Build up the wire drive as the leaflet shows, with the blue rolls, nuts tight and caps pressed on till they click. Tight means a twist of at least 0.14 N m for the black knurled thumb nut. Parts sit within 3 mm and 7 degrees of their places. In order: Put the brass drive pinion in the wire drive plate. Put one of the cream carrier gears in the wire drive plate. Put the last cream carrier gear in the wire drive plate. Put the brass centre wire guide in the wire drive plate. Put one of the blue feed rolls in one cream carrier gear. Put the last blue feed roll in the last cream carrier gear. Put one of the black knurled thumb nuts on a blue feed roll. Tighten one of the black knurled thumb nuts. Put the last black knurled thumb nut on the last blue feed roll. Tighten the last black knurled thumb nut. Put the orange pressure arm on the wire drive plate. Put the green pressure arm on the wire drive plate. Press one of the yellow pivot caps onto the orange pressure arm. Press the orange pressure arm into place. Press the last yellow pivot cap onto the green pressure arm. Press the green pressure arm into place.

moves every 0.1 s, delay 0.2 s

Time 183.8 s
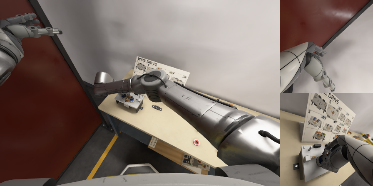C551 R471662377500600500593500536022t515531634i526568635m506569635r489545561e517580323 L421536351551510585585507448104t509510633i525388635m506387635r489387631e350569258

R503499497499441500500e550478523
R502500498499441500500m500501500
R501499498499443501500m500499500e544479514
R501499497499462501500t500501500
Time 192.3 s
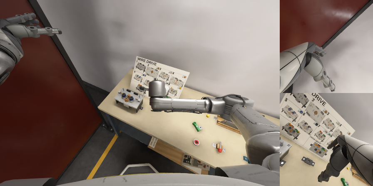C551 R536650358507600497551499586067t509494633i517608636m507547580r489543571e604601308 L421535351551510585585507448104t509510633i525388635m506387635r489387631e349569258

R559502489499493498500
R559502490499492498500
R559503491499492499500
R559503492499492499500
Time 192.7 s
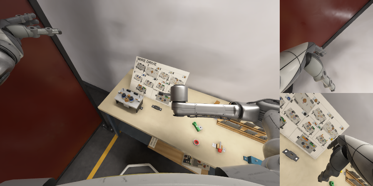C551 R561651353510599496541499591067t509494633i517608636m507547580r489543571e626591295 L421536351551510585585507448104t509510633i525388635m506387635r489387631e349569258

R560503492500492498500
R559503493500492498500
R559504494500493499500
R559504495500493499500
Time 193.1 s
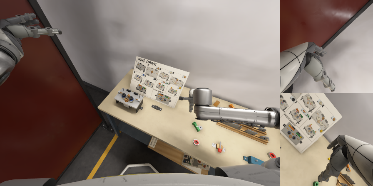C551 R585652350513599496530499595067t509494633i517608636m507547580r489543571e642577279 L421536352551510585585507448104t509510633i525388635m506387635r489387631e349569258

R559505496500492498500e514467475
R559505497500492498500e511469478
R559506499501492499500e508474481
R559507499501493499500
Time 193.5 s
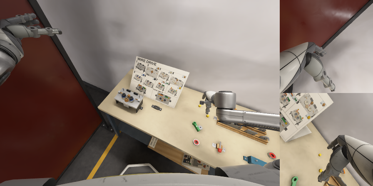C551 R606654349515599497520500598067t509494633i517608636m507547580r489543571e650563267 L421536352551510585585507448104t509510633i525388635m506387635r489387631e349569258

R559507501500492498500
R558508503500492498500
R557509505501492498500
R556510507501493498500
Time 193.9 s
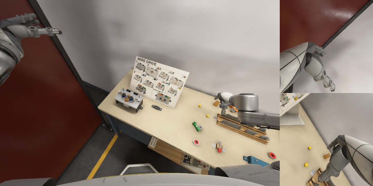C551 R634658349519598499507499600067t509494633i517608636m507547580r489543571e652555260 L421536352551510585585507448104t509510633i525388635m506387635r489387631e348569258

R555513509501493498500
R554515512501492498500
R552519516501492498500
R548522519501492498500
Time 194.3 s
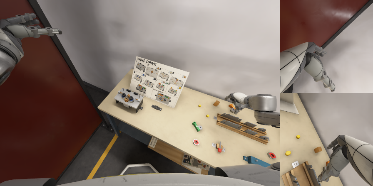C551 R657662352521598502496499600067t509494633i517608636m507547580r489543571e652557259 L421536352551510585585507448104t509510633i525388635m506387635r489387631e348569259

R538526518501492498500
R527527516501493498500
R514525510501493497500
R505521505501493497500e483535513
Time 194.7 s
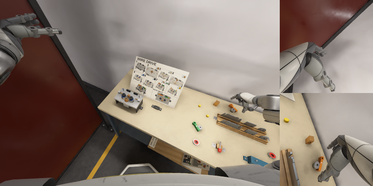C551 R677672359522597505484499599067t509494633i517608636m507547580r489543571e648570267 L421536352551510585585507448104t509510633i525388635m506387635r489387631e348569258

R500512501
hold
R499499499500500499500
hold
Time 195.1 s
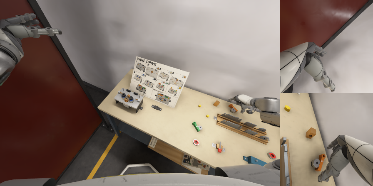C551 R681681363524597508475499597067t509494633i517608636m507547580r489543571e642584273 L421536352551510585585507448104t509510633i525388635m506387635r489387631e348569258

hold
hold
hold
R499498499
R498498499
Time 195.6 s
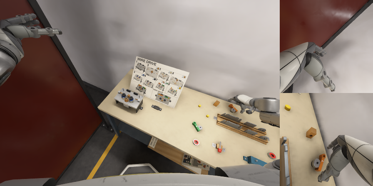C551 R681681363525597507475499597067t509494633i517608636m507547580r489543571e642584273 L421536352551510585585507448104t509510633i525388635m506387635r489387631e348569258

hold
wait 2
R500504500t501505500i500498500
R501510500t501506500i500496500
R501512500t501506501i500496500
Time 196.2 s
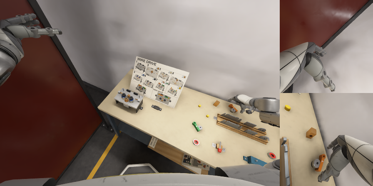C551 R681681363525597507475499597067t509494633i517608636m507547580r489543571e642584273 L421536352551510585585507448104t509510633i525388635m506387635r489387631e348569258

R501511500501500500500t501506500i500496499
R502509500t501506500i500496500
R502507499t501504500i500496500
R501504499t501505500i500494500
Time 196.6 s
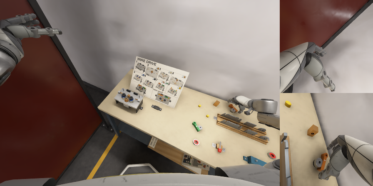C551 R682686363524597508475498597057t511502634i517603636m507547580r489543571e638590276 L421536352551510585585507448104t509510633i525388635m506387635r489387631e348569258

R499502499t501505500
R500501499i500495500
R500500499t500499500i500494500
Rt500499500
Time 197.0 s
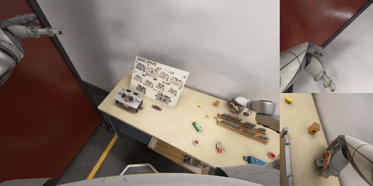C551 R683689363524597508475498597047t512508634i517596635m507547580r489543571e635594277 L421536352551510585585507448104t509510633i525388635m506387635r489387631e348569258

Ri500495500
Ri500499500
Rt500507500i500493500m500500499r500500499
Rt501514499i501487499m500500497r500500497
Rt501518499i501483498m500500496
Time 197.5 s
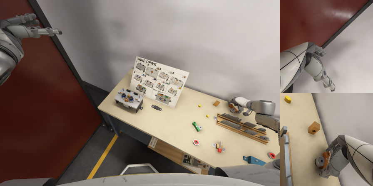C551 R683689364525597508475498597044t512508634i517590635m507547580r489543571e634594278 L421536352551510585585507448104t509510633i525388635m506387635r489387631e348569258

Rt501517499r500500497
Rt501519499i501482498m500500497r500500497
Rt501518498m500500497r500500497
Rt501518498m500500497r500500497
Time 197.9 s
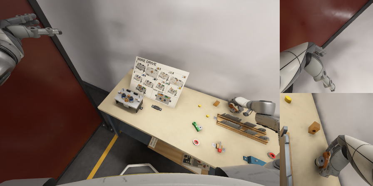C551 R683689363525597508475498597041t512510634i517589635m507547576r489543568e634594278 L421536352551510585585507448104t509510633i525388635m506387635r489387631e348569258

R499497499t501518498m500500497r500501497
R498486498500499500500t501518498m500500497r500501497
R497473497500498500500t501518499m500500497r500501497
R491460492500496500500t501518499m500500497r500501498
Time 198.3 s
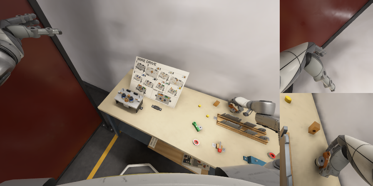C551 R683689363525597508475498597041t512510634i517588635m507547573r489544564e635594278 L421536352551510585585507448104t509510633i525388635m506387635r489387631e348569258

R481454487500495500500t501518498m500501498
R471453482500495500500t501518498m500501498r500502499
R462457479500494501500t501518498m500501499
R456464479500494501500t501518498m500501499
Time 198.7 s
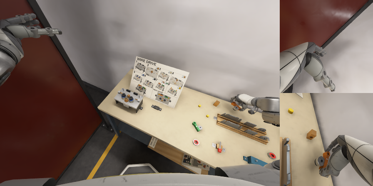C551 R679676361525596509470499596041t512510634i517588635m507547569r489545561e645577269 L421536351551510585585507448104t509510633i525388635m506387635r489387631e348569258

R452469480500494501500t501518498
R449474481500494501500t500518498
R447477482500494501500t500518498
R446480484500495501500t500518498
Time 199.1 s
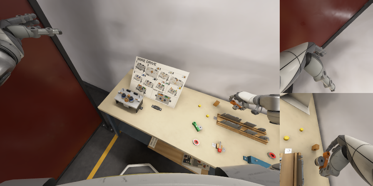C551 R663661353525596511463499593042t512511634i517589635m507549568r489547560e652559257 L421536352551510585585507448104t509510633i525388635m506387635r489387631e348569258

R444482486499495501500t500518498
R444484489499494501500t500518498
R443485491500494501500t500518498
R443487492500494501500t500518498
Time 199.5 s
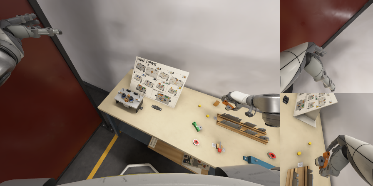C551 R641653348524596513457499590042t512511634i517589635m507549568r489547560e654550252 L421536352551510585585507448104t509510633i525388635m506387635r489387631e348569259

R442489493500494501500t500518498
R442490496500495501500t500518498
R441491498499495501500t500518498e497508520 Le500502501
R441492500499494500500t500518498e496512525
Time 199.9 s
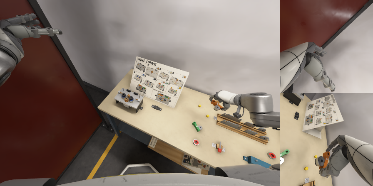C551 R618647345522596515449498586042t512511634i517589635m507549568r489547560e653546255 L421536352551510585585507448104t509510633i525388635m506387635r489387631e349569259

R442493502500494500500t500518498e494518526
R442494503500495500500t500518498
R442495505500495501500t500518498
R442496506500494501500t500518498
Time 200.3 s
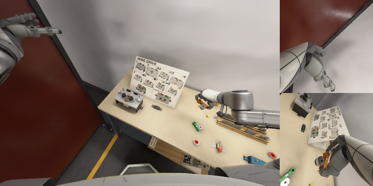C551 R594644345521597516443499582042t512511634i517589635m507549568r489547560e652551263 L421535352551510585585507448104t509510633i525388635m506387635r489387631e349569259

R442496508500494500500t500518498
R442497510500494500500t500518498e478529541
R443498511500495500500t500518498e474526543
R443499512500495500500t500518498
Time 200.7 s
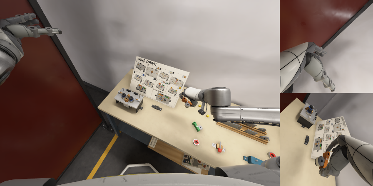C551 R570643348519597517437499577042t512511634i517589635m507549568r489547560e647563277 L421535352551510585585507448104t509510633i525388635m506387635r489387631e349569259

R444499513500495500500t500518498
R444499515500494501500t500518498
R445500516501494501500t500518498
R446501518501495500500t500518498e459516538
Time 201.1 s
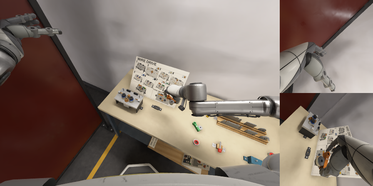C551 R546644353518597518431499573042t512511634i517589635m507549568r489547560e635574294 L421536352551510585585507448104t509510633i525388635m506387635r489387631e349569258

R446502519500495500500t500518498e456512537
R446502520500495501500t500518498e455510534
R447502521501495501500t500518498
R448503522501494500500t500518498
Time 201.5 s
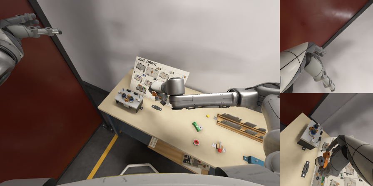C551 R523645361517597519426499567042t512511634i517589635m507549568r489547560e618582310 L421536351551510585585507448104t509510633i525388635m506387635r489387631e349569258

R449505523500494500500t500518498
R450506525501495501500t500518498
R451507526501495501500t500518498e450503519
R453508526501495501500t500518498e450501517
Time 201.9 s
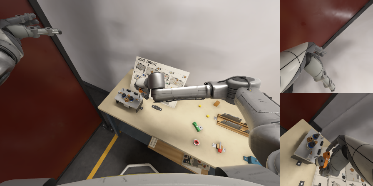C551 R501647371516597520421500561042t512511634i517589635m507549568r489547560e598585321 L421536351551510585585507448104t509510633i525388635m506387635r489387631e349569258

R455510527501495501500t500518498e449500514
R461512525501495501500t500518498
R469513521501495501500t500518498
R481514514501495501500t499518498
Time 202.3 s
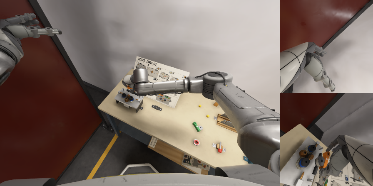C551 R481651382514597521417500555042t512511634i517589635m507549568r489547560e578585329 L421536351551510585585507448104t509510633i525388635m506387635r489387631e349569258

R492514507501496501500t499518498
R500509502t499518498
R502503500t499518498
Rt499518498
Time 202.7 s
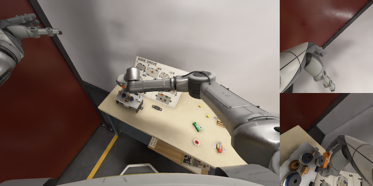C551 R471657389513597522413500549042t512511634i517589635m507549568r489547560e566587330 L421536351551510585585507448104t509510633i525388635m506387635r489387631e350569258

Rt499518498
Rt499518498
Rt499518498
R503499498t499518498
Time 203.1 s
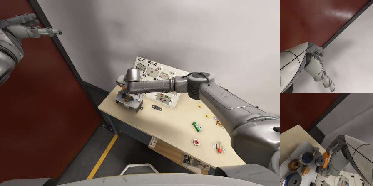C551 R471658389512597523413499549042t512511634i517589635m507549568r489547560e565588329 L421536351551510585585507448104t509510633i525388635m506387635r489387631e349569258

R504499498t499518498
Rt499518498
Rt499518498
Rt499518498
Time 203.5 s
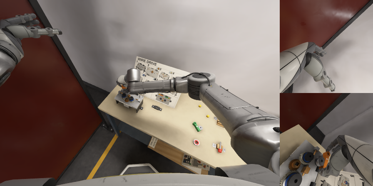C551 R472658389512597523413499549042t512511634i517589635m507549568r489547560e566588329 L421536351551510585585507448104t509510633i525388635m506387635r489387631e349569258

Rt499518498
R501500499499500501500t499518498
R501501499498500502500t499518498
R502502499t499518498
R502503499499499501500t499518498
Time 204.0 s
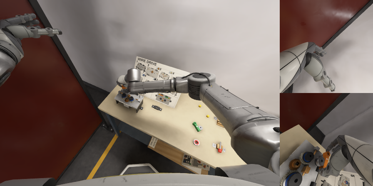C551 R472659389511597522413499549042t512511634i517589635m507549568r489547560e566588329 L421536351551510585585507448104t509510633i525388635m506387635r489387631e349569258

R501504499t499518498
R501504499t499518498
R501506498t499518498
R501508499t499518498
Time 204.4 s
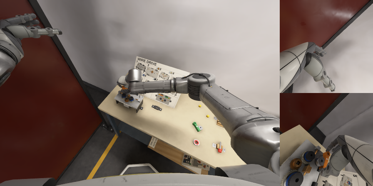C551 R472661389510597520412499548042t512511634i517589635m507549568r489547560e566588329 L421536351551510585585507448104t509510633i525388635m506387635r489387631e349569258

R501510499t499518498
R501511499t499518498
R501510499t499518498
R501507499t499518498
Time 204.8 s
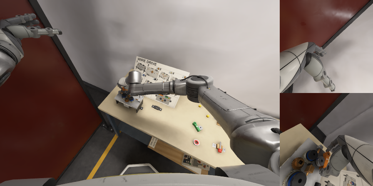C551 R472664389510597520412499548041t512511634i517588635m507549568r489547560e565591328 L421536351551510585585507448104t509510633i525388635m506387635r489387631e349569258

R501503499t499518498
Rt499518498
Rt499518498
Rt499518498
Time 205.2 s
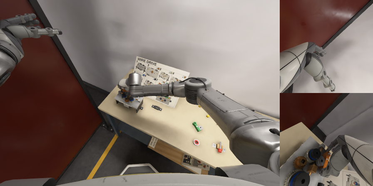C551 R472668389510597521412498548041t512511634i517588635m507549568r489547560e564593327 L421536351551510585585507448104t509510633i525388635m506387635r489387631e349569258

Rt499518498
Rt499510500i500490500
R501498499t500501500i500499500
Rt500499500i500501500
R501497499
R501495499t500499500i500501500
R501493499i500501500
R501491499t499496500i500504500
R501489499t499495500i500507500m500499505r500498505
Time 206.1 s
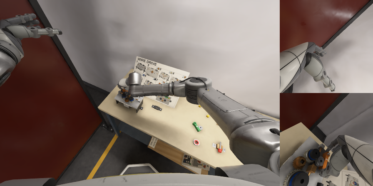C551 R472667389510597521412498548045t512508634i517590635m507549568r489547560e564592327 L421536351551510585585507448104t509510633i525388635m506387635r489387631e349569258

R501489499m500499506r500497507
Rt500499500m500500506r500497507
Rt500501500m500500507r500499506
hold
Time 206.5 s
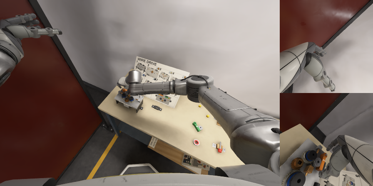C551 R472663389510597521412498548053t511503634i517597635m507548573r489544566e565590328 L421536351551510585585507448104t509510633i525388635m506387635r489387631e349569258

Rm500499505r500500503
hold
Re497515493
Re495528485
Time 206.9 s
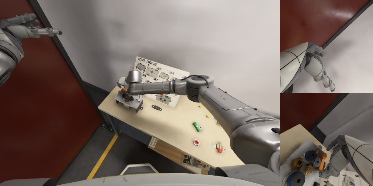C551 R472663389510597520412499548051t511505634i517597635m507547579r489543571e565590328 L421536351551510585585507448104t509510633i525388635m506387635r489387631e349569258

Re493534481
Re489532480
Re486531479
Re484528479
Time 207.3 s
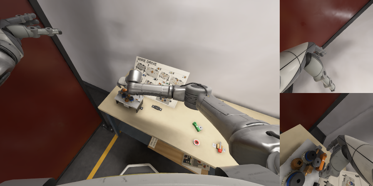C551 R472663389509597520412498548051t511505634i517597635m507547580r489543571e564599323 L421536351551510585585507448104t509510633i525388635m506387635r489387631e349569258

hold
hold
hold
hold
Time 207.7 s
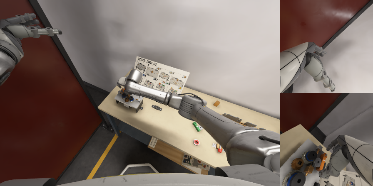C551 R472663389509597520412499548051t511505634i517597635m507547580r489543571e560610316 L421536351551510585585507448104t509510633i525388635m506387635r489387631e350569258

hold
R502487498499498500500t500498500i500502500
R506477496499494500500t499495500i499505500
R518477489498488501500t499492500i500508500
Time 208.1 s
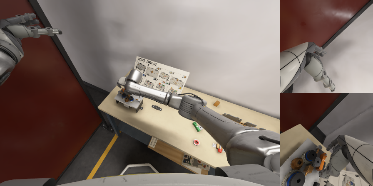C551 R472663389510597520412499548051t511505634i517597635m507547580r489543571e560610316 L421536351551510585585507448104t509510633i525388635m506387635r489387631e349569258

R531484480496483501500t499491500i500508500
R540491475495481502500
R543495473495481501500i500502500e547488497
R544498473495480501500
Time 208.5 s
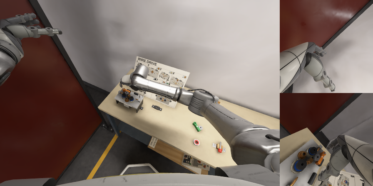C551 R478655385506598519406499535063t510497634i516606635m507547580r489543571e572605318 L421536351551510585585507448104t509510633i525388635m506387635r489387631e350569258

R543500473494480500500
R543501473494480500500
R543501474494480500500
R544502474494480499500
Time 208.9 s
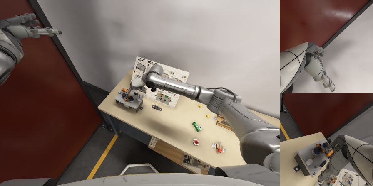C551 R497655373500599514400500504067t509494634i516608635m507547580r489543571e591600316 L421536351551510585585507448104t509510633i525388635m506387635r489387631e349569258

R545502474494480499500
R545503474495480499500
R544503475495480498500
R544504475495480498500
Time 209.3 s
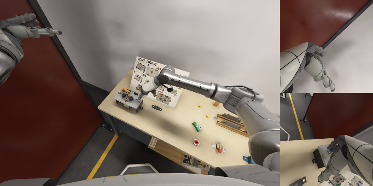C551 R514656362498600508403500476067t509494634i516608635m507547580r489543571e604594313 L421536351551510585585507448104t509510633i525388635m506387635r489387631e349569258

R543504475495480498500
R544504476495480497500
R544504476495480496500
R544505476495480496500
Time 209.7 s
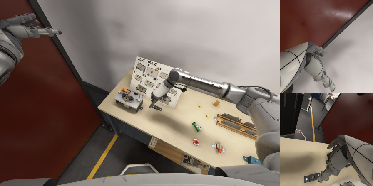C551 R532657352499600502413500450067t509494634i516608635m507547580r489543571e614589309 L421536351551510585585507448104t509510633i525388635m506387635r489387631e349569258

R544506476496480496500
R545507476496480496500
R545507477496480496500
R544507478496480496500
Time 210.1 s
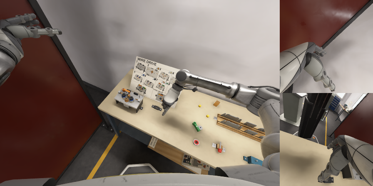C551 R550660343504600498431501428067t509494634i516608635m507547580r489543571e620586305 L421536351551510585585507448104t509510633i525388635m506387635r489387631e349569258

R544507478497480495500
R544509478498480495500
R545510479498480495500e510492493
R545511481498480495500
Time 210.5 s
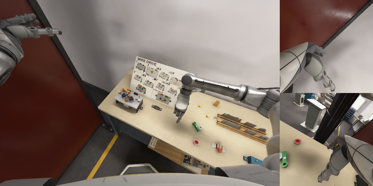C551 R568663334510599496454501411067t509494634i516608635m507547580r489543571e625583301 L421536351551510585585507448104t509510633i525388635m506387635r489387631e349569258

R545513483499480495500
R543516485499480495500
R539519488499480495500
R531522492500480495500
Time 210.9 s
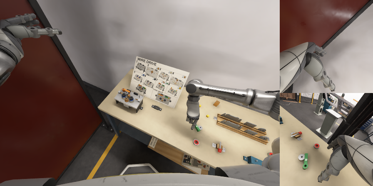C551 R586668327516599498480501402067t509494634i516608635m507547580r489543571e630580297 L421536351551510585585507448104t509510633i525388635m506387635r489387631e349569258

R522523496500480495500
R512521498501480495500
R505517499501481495500
R500510499501487496500
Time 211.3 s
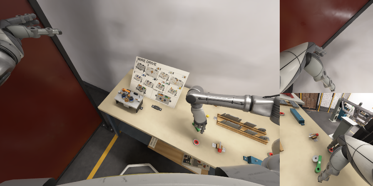C551 R598677325522598503508501400067t509494634i516608635m507547580r489543571e631582295 L421536352551510585585507448104t509510633i525388635m506387635r489387631e349569258

R500503499
hold
hold
hold
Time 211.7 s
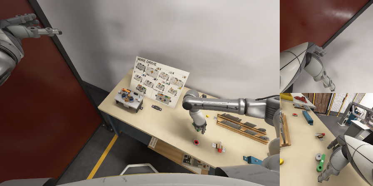C551 R599680325525597507523501403067t509494634i516608635m507547580r489543571e628586296 L421536351551510585585507448104t509510633i525388635m506387635r489387631e349569258

hold
R499500499
hold
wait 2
R501505500t501503500i500496500
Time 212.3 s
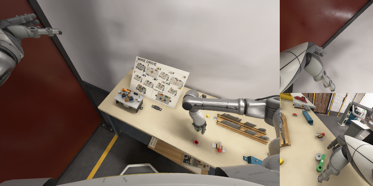C551 R598681325525597507523501403067t509494634i516608635m507547580r489543571e628586296 L421536352551510585585507448104t509510633i525388635m506387635r489387631e349569258

R502511501t501505500i500495500
R503513501i500495500
R504511500t501504500i500496500
R503510499t501505500i500495500
R502508499t501505500
